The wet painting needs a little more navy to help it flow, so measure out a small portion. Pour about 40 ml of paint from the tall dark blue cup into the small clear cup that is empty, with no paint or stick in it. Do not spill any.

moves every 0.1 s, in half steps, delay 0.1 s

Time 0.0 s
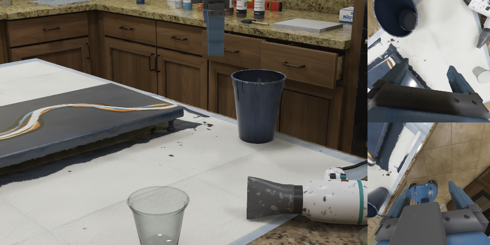C519 R516558625500600500501500600094e592523624 L514556517500600500499500400094e590522516

hold
L501500502499502504500
L503500505498504510500
L508500508497506514500
R502498500 L514498511493508519500
L521498515491514522500
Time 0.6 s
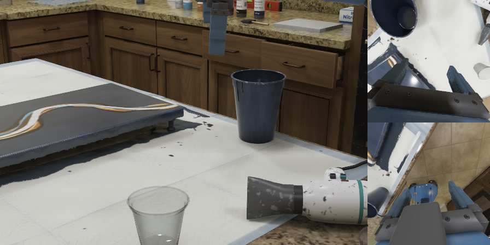C519 R516558625500600500501500600094e592523624 L515556518491600498495498400094e594526517

L526498521488518524500
L529500525486520525500
L534502529482522524500
L536502529481524520500
L536502529479526518500
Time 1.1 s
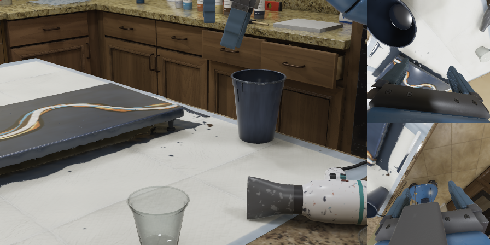C519 R516558625500600500501500600094e592523624 L524556526465593488477479405094e612544523

L536504529478526515500
L538506530476526513500
L536506529475526510500
L536506529475526509500
L534508529475526509500
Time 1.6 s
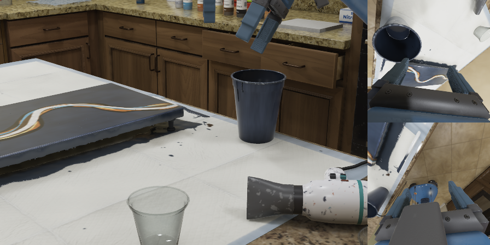C519 R516558625500600500501500600094e592523624 L535557534450584478459455421094e628552527

L533510526474526506500
L531510524472526504500
L531512524472526504500
L529512523473524502500
L528512521473524502500
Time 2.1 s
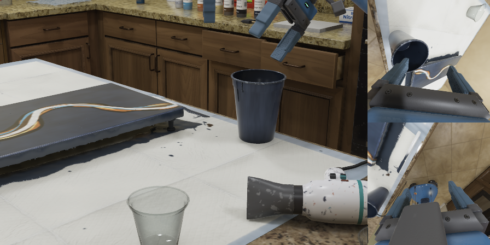C519 R516558625500600500501500600094e592523624 L543560541440575471444435448094e641557528

L524512520471524501500
L524514518471524499500
L523516518471524499500
L521516515469522499500
L521518515470522497500
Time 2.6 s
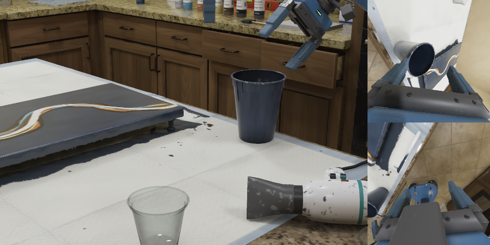C519 R516558625500600500501500600094e592523624 L550564546433565466436425482094e650559526

L519516515470522497500
L517518514469520499500
L515518514469520499500
L514518511468520496500
L514520510468520496500
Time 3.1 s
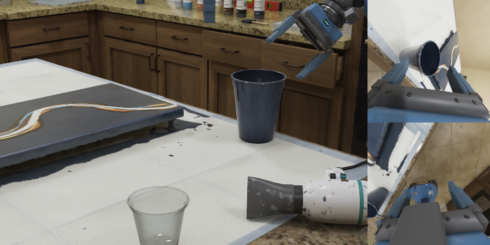C519 R516558625500600500501500600094e592523624 L554569550426556462435427518094e656560523

L512522509470520497500
L510522509468520496500
L510522509468518496500
L510522509468518495500
L508522508468518495500
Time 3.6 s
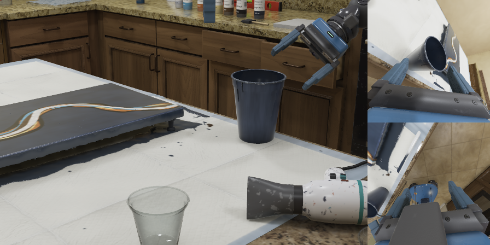C519 R516558625500600500501500600094e592523624 L557576553421546460439440551094e660561521

L507524506466518496500
L505524505466516496500
L505526505466516494500
L503530505466516494500
L503534505467514492500
